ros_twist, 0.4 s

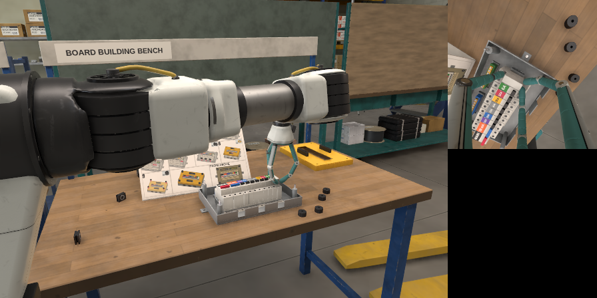R 457 -703 69, 5 1 -100, -100 0 -5, 36, tips 0 -53 201, 13 2 195, -7 3 195. Base. Camera -373 -205 497, 89 -33 -30, -35 -93 -3

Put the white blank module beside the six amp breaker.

twist: {linear: {x: -0.001, y: 0.001, z: 0.001}, angular: {x: 0.00, y: 0.00, z: 0.00}}
gripper: {position: 0.077}
thumb: {thumb_x: 0.000, thumb_y: -0.026, thumb_z: -0.001}
index: {index_x: -0.001, index_y: 0.024, index_z: 0.010}
middle: {middle_x: -0.020, middle_y: 0.034, middle_z: 0.009}
cmd_vel: {linear: {x: 0.000, y: 0.000}, angular: {z: 0.000}}
